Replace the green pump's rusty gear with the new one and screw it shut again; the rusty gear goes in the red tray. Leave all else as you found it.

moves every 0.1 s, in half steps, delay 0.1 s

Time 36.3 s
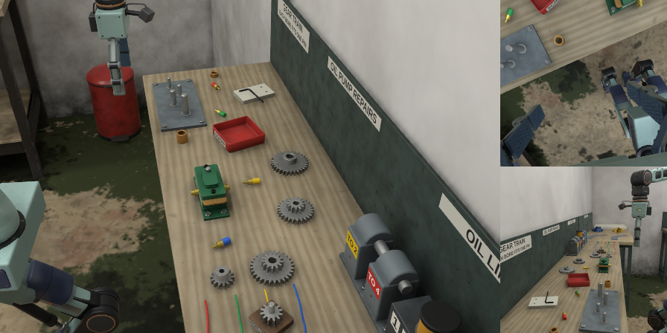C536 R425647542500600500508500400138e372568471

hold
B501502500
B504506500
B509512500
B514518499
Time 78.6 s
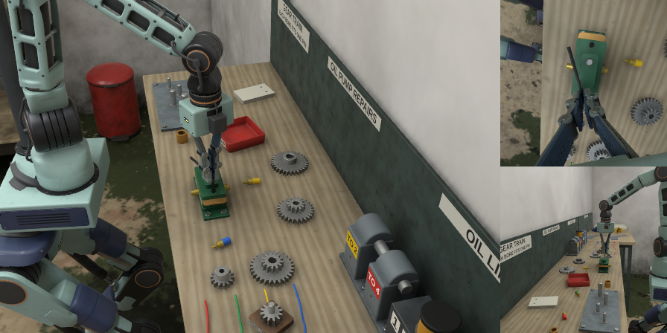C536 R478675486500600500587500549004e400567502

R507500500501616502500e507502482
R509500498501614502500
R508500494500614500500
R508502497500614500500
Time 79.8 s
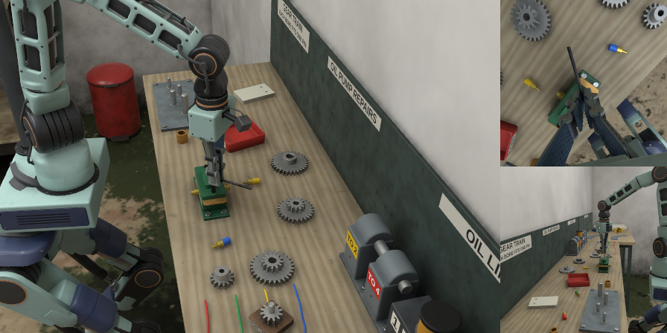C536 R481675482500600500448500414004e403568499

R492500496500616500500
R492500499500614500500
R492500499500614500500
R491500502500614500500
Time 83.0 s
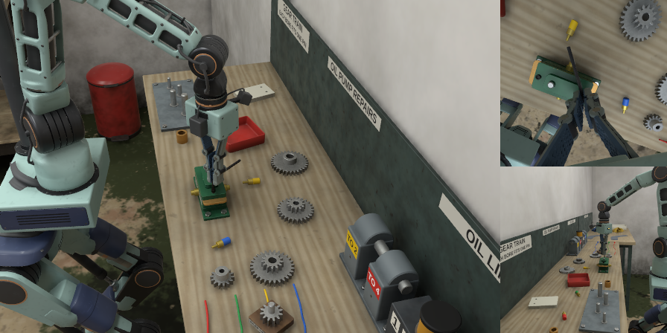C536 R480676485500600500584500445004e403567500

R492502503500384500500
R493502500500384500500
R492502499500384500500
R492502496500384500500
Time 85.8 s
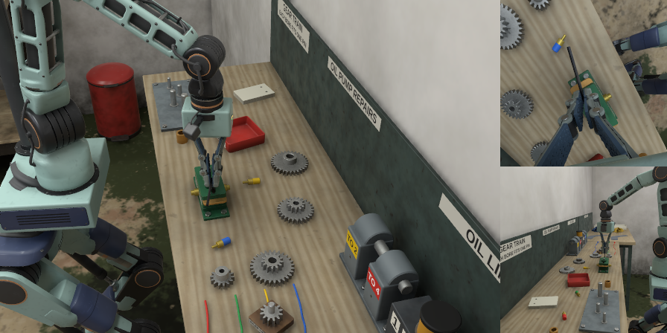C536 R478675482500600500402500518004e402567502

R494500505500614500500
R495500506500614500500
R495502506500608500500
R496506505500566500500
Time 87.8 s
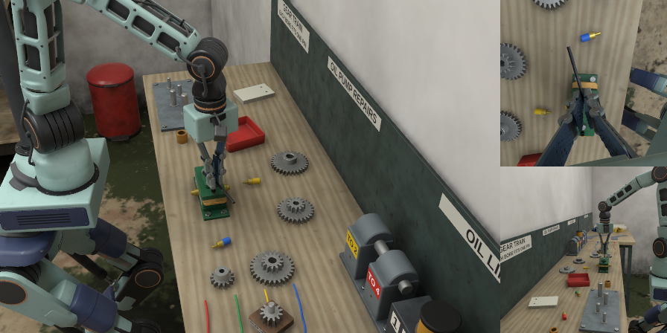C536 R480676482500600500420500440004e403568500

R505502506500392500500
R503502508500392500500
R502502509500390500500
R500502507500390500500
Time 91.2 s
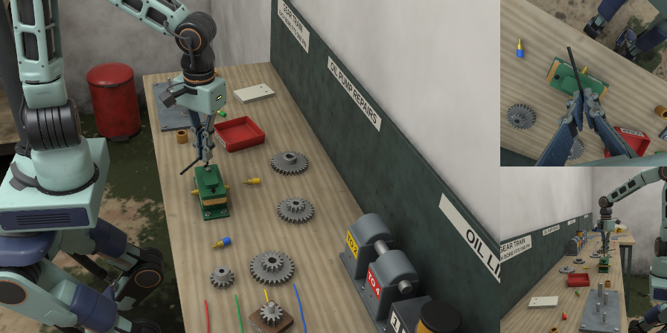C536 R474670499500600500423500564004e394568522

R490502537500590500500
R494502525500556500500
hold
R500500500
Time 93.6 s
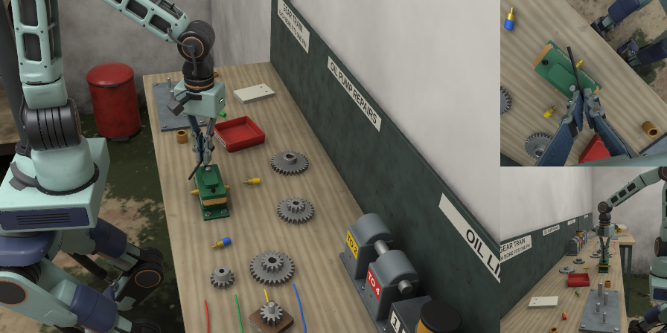C536 R473677505500600499403500523004e396567518

R507500502500388500500
R505500504500388500500
R505500504501388502500
R505500506501388502500
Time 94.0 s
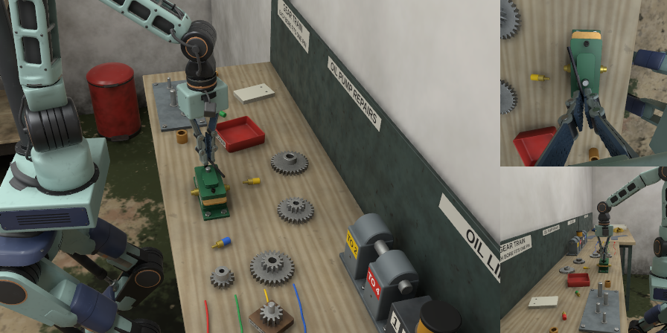C536 R475677505501600500419500441004e396567512

R503500508501388502500
R500500507500386500500
R499500508500388500500
R498500507500388500500
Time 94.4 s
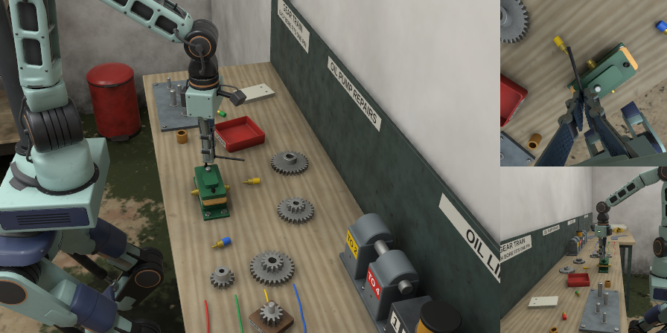C536 R476677507501600500492500400004e397567509

R496500508501388502500
R495500506498388501500
R492500506498388501500
R492500503500388500500e495500514
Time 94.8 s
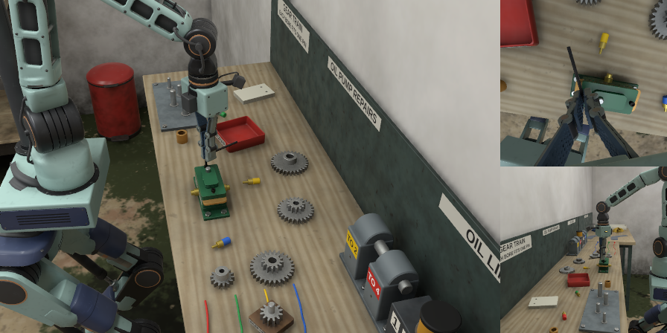C536 R475677509501600500570500429004e397567510

R492500503501386502500e495500514
R491500502498388501500
R490500500498388501500
R490500497500386500500
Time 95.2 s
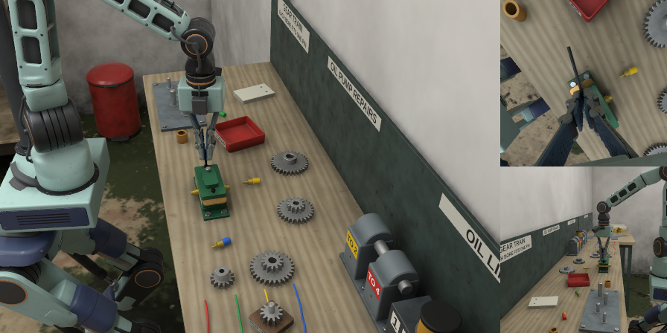C536 R474677509500600500600500506004e396567513

R492498496500396500500
R496492498500442500500
R500486500498496501500
R504490502498554501500
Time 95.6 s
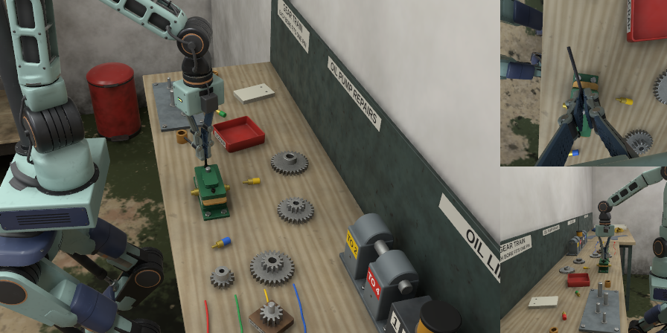C536 R472676509500600500581500559004e394567514

R507496502500596500500
R508500501500610500500
R507500500500612500500e509500498
R509502498500614500500
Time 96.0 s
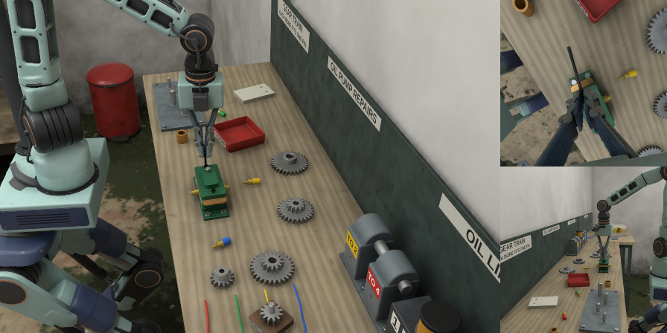C536 R474675509500600500600500493004e395567513

R508500497500616500500
R506500495500616500500
R505500494500616500500
R504502492500614500500e502502506
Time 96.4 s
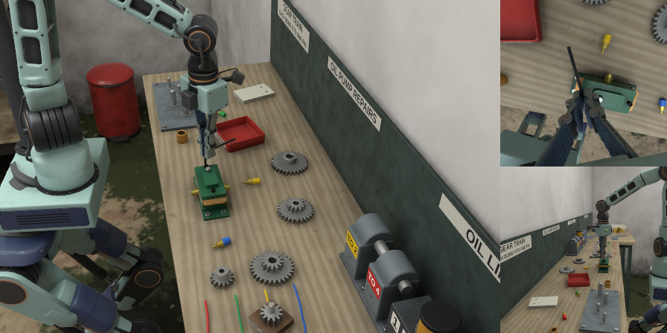C536 R475675508500600500558500418004e396567512

R501502492500614500500e500502510
R500500493500616500500
R500500493500614500500
R497500492500614500500
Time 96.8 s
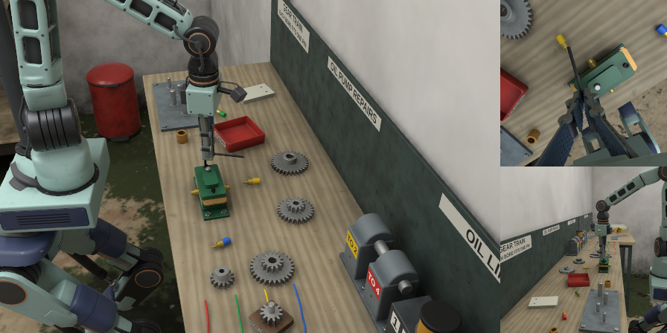C536 R476675507500600500475500403004e397567513

R495500494500616500500
R494500495499616498500e497502542
R492502496498614501500e500506560
R492502499500614500500
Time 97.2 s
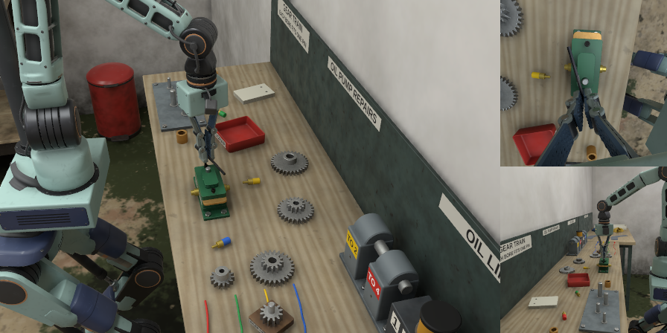C536 R474675505500600500409500458004e396567518

R493502500500616500500
R494500502500616500500
R494500502498614501500e516534595
R494500505498612501500
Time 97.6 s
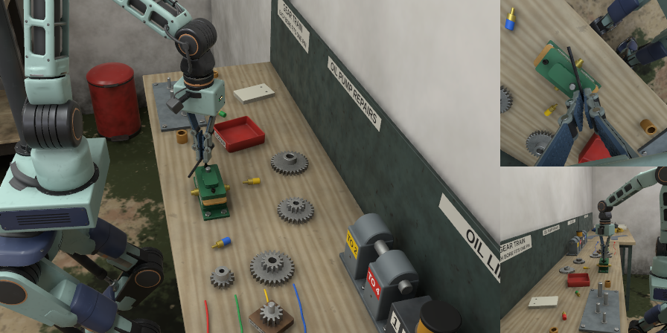C536 R473675505500600500410500543004e398571535

R493502508500614500500
R495502506500614500500
R499500506500604500500
R501506504500566500500
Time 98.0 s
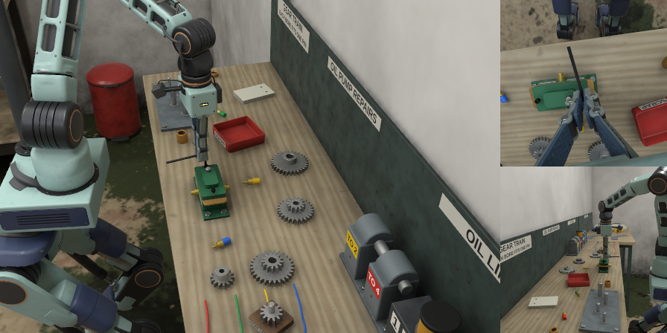C536 R472676507500600500475500597004e402581555

R500510500500522500500
hold
hold
R500502497500450500500
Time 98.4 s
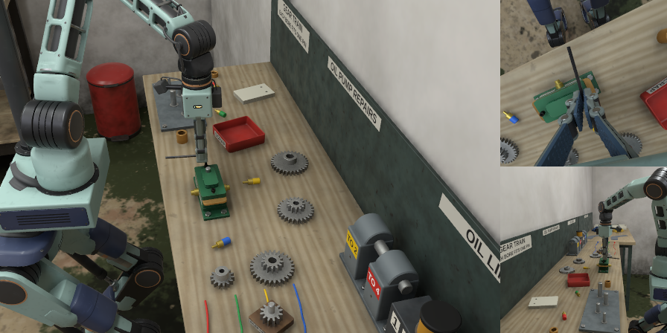C536 R472677507500600500494500600004e405585561

R501502494500402500500e478454437
R502500493500382500500
R505500494500382500500
R506500495501382502500
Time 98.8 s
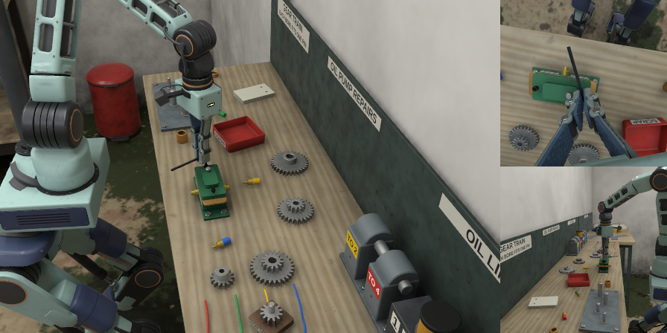C536 R472677506500600499431501572004e401578550

R505500496503384500500
R506500498503384500500
R507500500503384500500
R507500502501384502500e497486420
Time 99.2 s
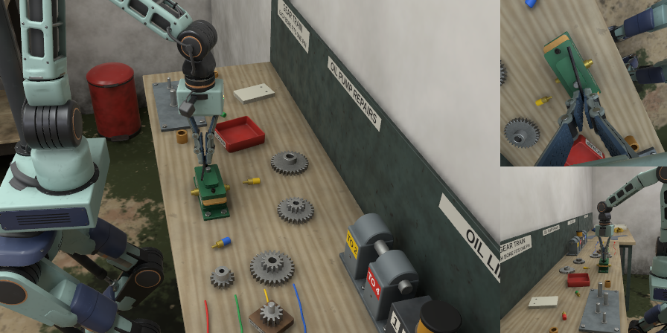C536 R474677505500600499400500491004e397569528

R505500504501386502500
R504500505501386502500
R504500505503386500500
R502500506501384502500
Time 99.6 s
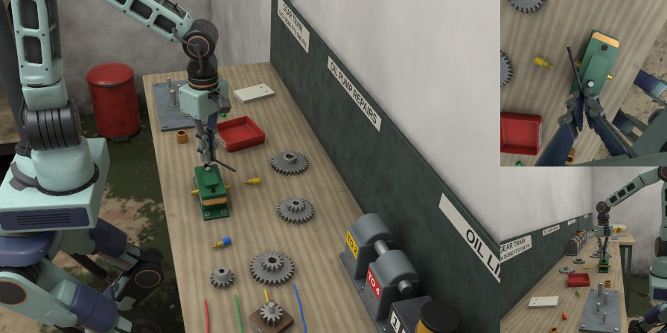C536 R476677506500600499444500417004e397567514

R500500507501384502500
R499498508501386502500
R496498508500384500500
R495498506500382500500
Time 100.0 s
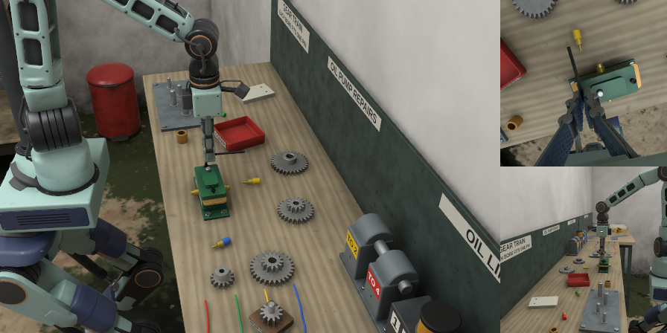C536 R476677508500600500528500404004e397567510

R494500505500386500500
R492500503498384501500
R492500503498384501500e495500514
R491500502498384501500
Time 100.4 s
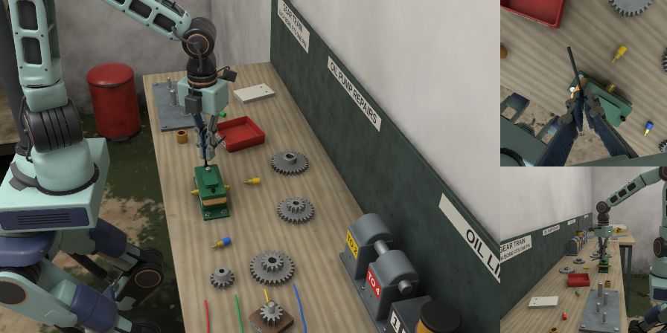C536 R475677509500600500592500462004e396567512

R490500500500384500500
R490498497500384500500
R492498496498394501500
R496492498498440501500
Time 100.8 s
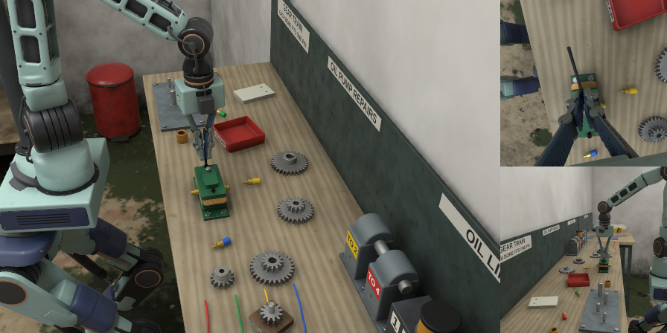C536 R473677509500600500589499546004e394567514

R500486500500496500500
R504488502500554500500
R507496502500596500500e505500506
R508502501500612500500
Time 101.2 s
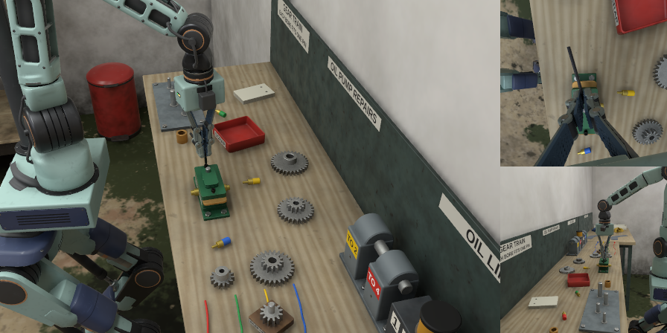C536 R473675509500600500594500535004e393567515

R507502500500614500500
R508500497500614500500e509500498
R508500497500616500500e508500501
R506500495500614500500e507500500
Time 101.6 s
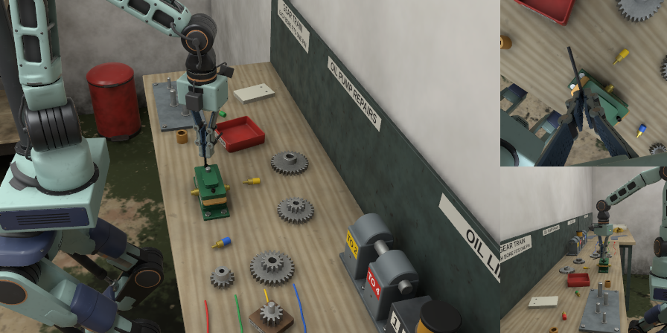C536 R475675509500600500587500451004e395567515

R505500494502614499500e504500502
R505500494502614499500e503502510
R502500493500614500500e505504524
R500500493500616500500
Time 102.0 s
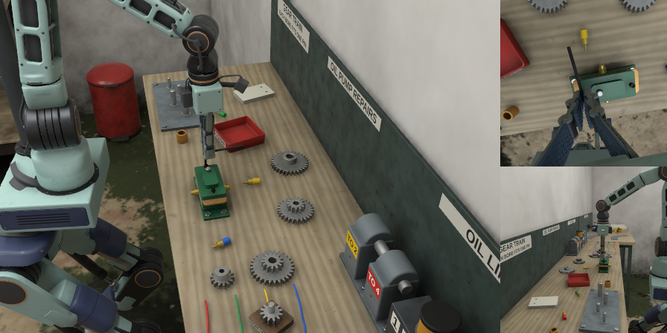C536 R476675507500600500518500402004e396567516

R497502492500616500500e508510564
R495502494500614500500e511518582
R495502494500616500500e516526591
R494500495500614500500e518532591
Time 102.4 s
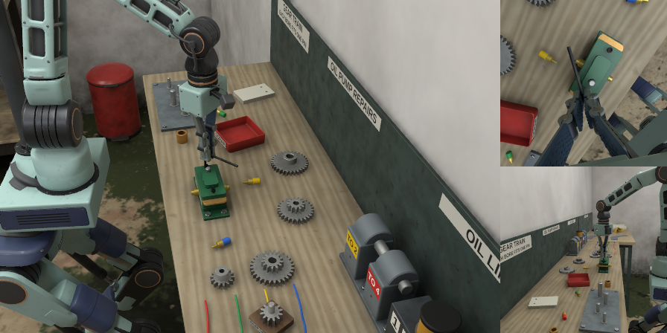C536 R475675506500600500436500423004e398569530

R494500495500614500500e522538589
R493500498500614500500e525546586
R493502500498614501500
R491502502498614501500
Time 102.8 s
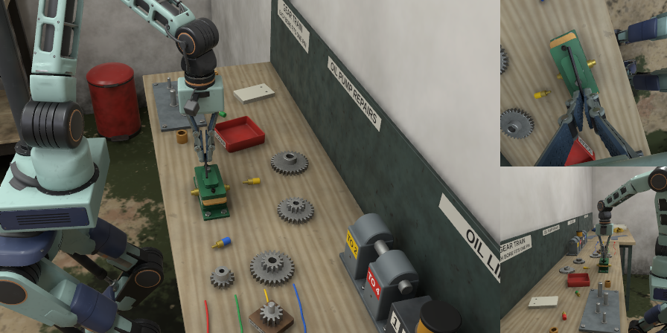C536 R473675505500600500400500501004e402578549

R492500503500612500500
R494500502500614500500e535564566
R496502505500614500500
R496502508500612500500e538568557
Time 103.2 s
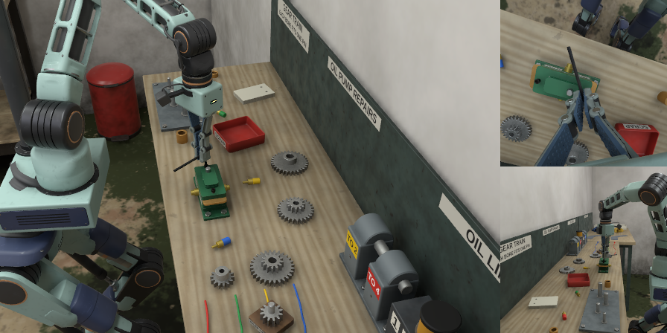C536 R472675506500600499437500577004e409591566

R498500507500606500500e538566547
R498506504501566502500
R500510500501524502500
R500508500
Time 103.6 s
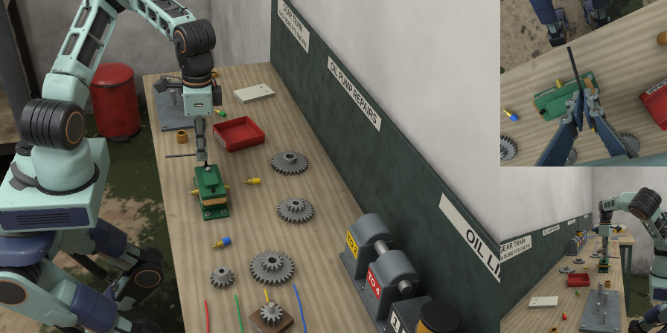C536 R472676507500600500493500600004e416603576

hold
hold
R500502497500450500500
R501502494500400500500e468440461
R502500493502384499500
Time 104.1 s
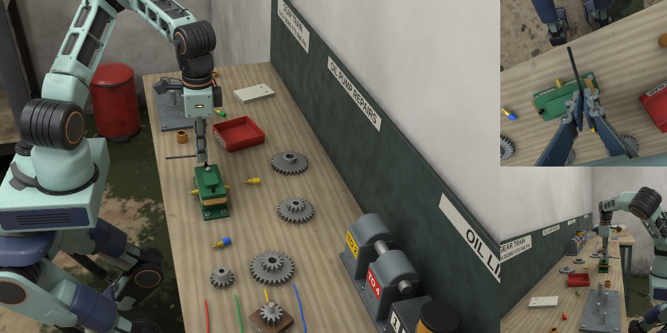C536 R472676507499600500480500598004e415601574

R504500495502384499500
R506500495500382500500e468436434
R508500497501380502500e470440427
R506500498503384500500e472442419
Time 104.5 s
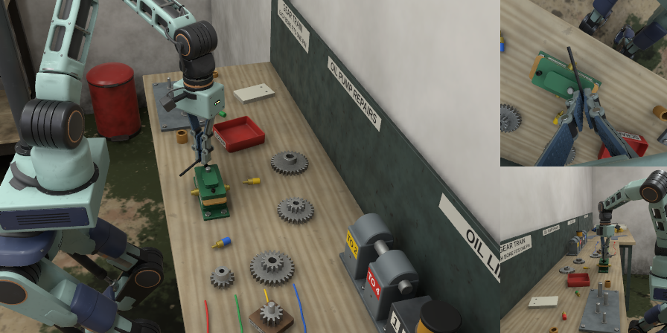C536 R473676505500600499411500546004e407586561

R506500501503384500500
R507500502502384499500
R505500504503384500500
R504500505503384500500e484462405
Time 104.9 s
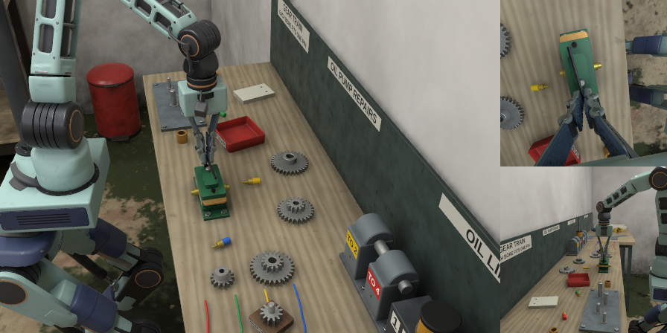C536 R475676505500600499408500460004e401575544

R503500508501384502500
R500498507501386502500
R500498507503384500500e492484409
R498498507503382500500
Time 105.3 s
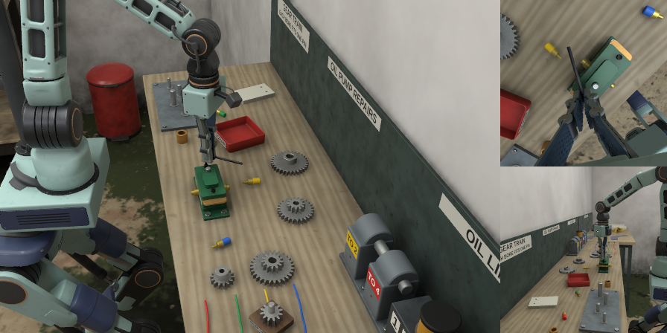C536 R476677507500600499473499404004e398568523

R496498508501384502500e498496464
R495498506500386503500e498500484
R494498505501386502500e496500495
R491498504500384500500
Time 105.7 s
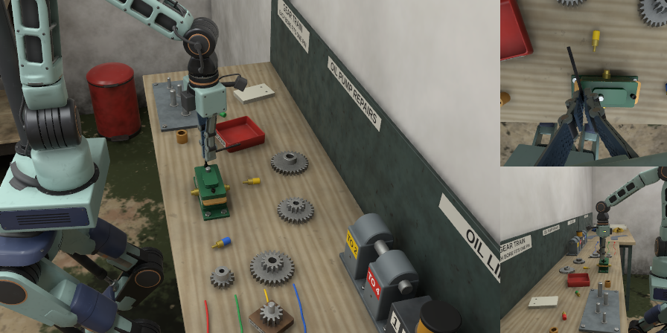C536 R476677508500600500558500419004e397567514

R491500504500384500500
R491500502498384501500
R490498500498384501500
R492498499500384500500
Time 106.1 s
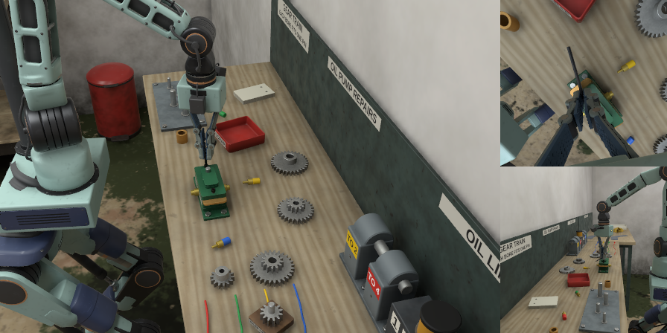C536 R474676509500600500600500493004e395567514

R493498498500392500500e494500509
R496492498500438500500
R500486500498496501500
R504488502498554501500
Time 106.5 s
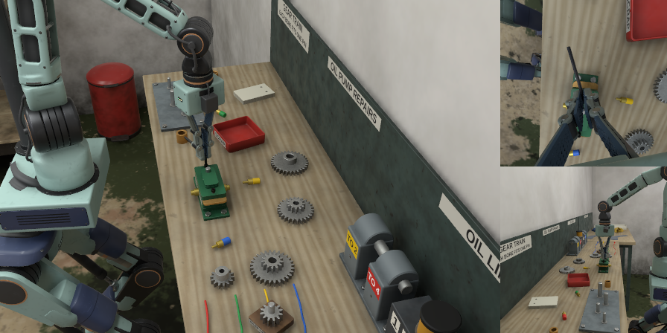C536 R472676509500600501580500560004e394567516

R507496502500596500500
R506500501500612500500
R507502500500614500500e508502504
R509502498500614500500
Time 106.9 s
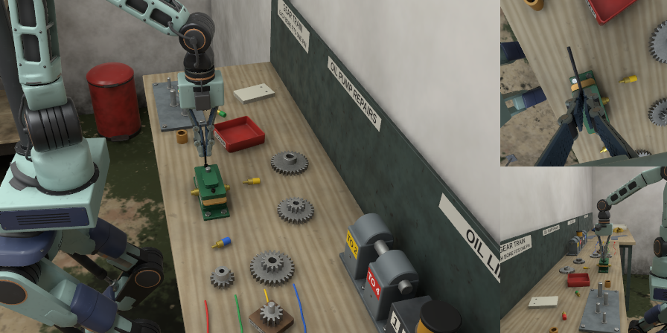C536 R473674509500600500600500503004e394567517

R508500497500616500500e507502512
R506500495500616500500e506502525
R505500494500616500500e509506538
R505502494500614500500e510510557
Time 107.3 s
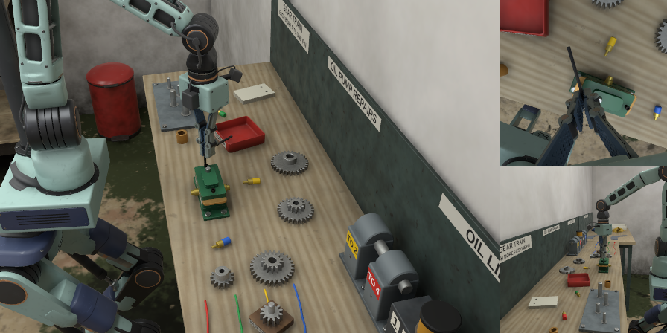C536 R475674508500600500567500425004e396567520

R502502493500612500500
R500502493500616500500
R498500491500616500500e520532593
R497500492500614500500
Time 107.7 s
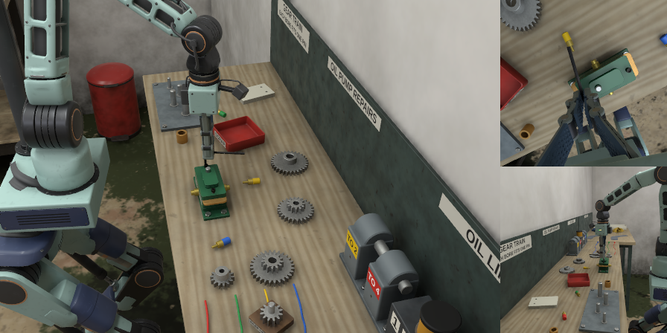C536 R476675507500600500485500401004e399571534

R495502494498614501500
R494500495498614501500e528550584
R495500496500614500500e530556580
R493500498500614500500
